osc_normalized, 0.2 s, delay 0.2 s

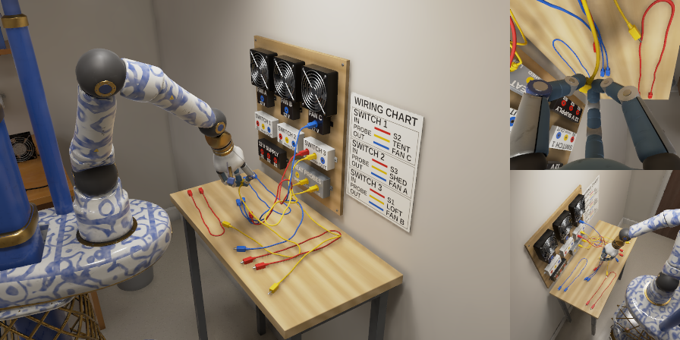R 443 49 149, 31 33 -89, -75 66 -2, 5, tips 0 -22 145, 3 1 145, -6 1 147. Base. Camera 179 -1123 771, 23 87 -44, 96 -28 -4

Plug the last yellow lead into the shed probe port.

[0.093, 0.036, -0.076, 0.006, 0.001, -0.214, 0.62, 0.000, 0.027, -0.018, -0.015, -0.012, -0.032, 0.022, -0.012, -0.032, 0.000, 0.000, 0.000]
